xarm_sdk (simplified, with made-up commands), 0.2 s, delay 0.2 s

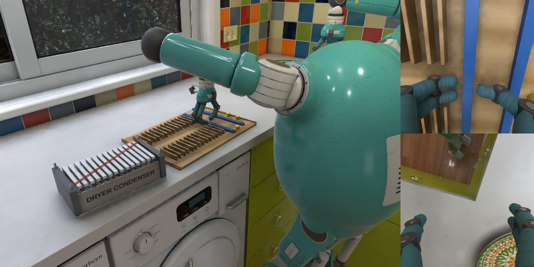R 311 -348 201, 1 1 -100, 84 54 1, 126, tips 0 -75 146, 12 74 147, -12 74 147. L 435 170 16, 0 1 -100, 27 -96 -1, 25, tips 0 21 129, 12 -21 131, -12 -21 130. Base. Camera -514 767 525, 77 -46 -45, -52 -85 -3
right.set_servo_cartesian([311.0, -347.8, 201.2, 179.4, 0.0, 122.7])
right.set_gripper_position(850)
right.move_thumb(0.0, -74.9, 145.6)
right.move_index(11.5, 73.6, 146.7)
right.move_middle(-11.5, 73.6, 146.7)
left.set_servo_cartesian([434.9, 169.8, 16.0, -179.7, -0.1, 15.4])
left.set_gripper_position(168)
left.move_thumb(0.0, 21.5, 129.3)
left.move_index(11.5, -20.5, 130.5)
left.move_middle(-11.5, -20.6, 130.3)
base.move(0.0, 0.0, 0.0)

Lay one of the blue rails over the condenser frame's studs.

right.set_servo_cartesian([311.1, -347.8, 201.1, 179.4, -0.1, 122.8])
left.set_servo_cartesian([434.6, 169.5, 6.0, -179.7, -0.1, 15.3])
left.set_gripper_position(78)
left.move_thumb(0.0, 16.2, 129.3)
left.move_index(11.5, -12.2, 130.4)
left.move_middle(-11.5, -12.4, 130.3)
